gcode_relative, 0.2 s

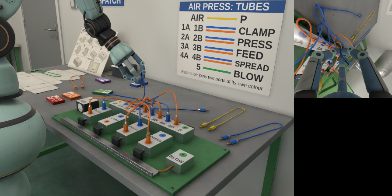R 382 -242 151, 20 -63 -75, 2 -77 64, 11, tips 0 -17 147, 10 -2 143, -12 3 146. Base. Camera -382 -778 406, 78 52 -34, 55 -83 0

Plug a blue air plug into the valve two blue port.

G91 G1 X-24.1 Y5.7 Z-16.9 A-2.9 B4.4 C-3.0 S0.0
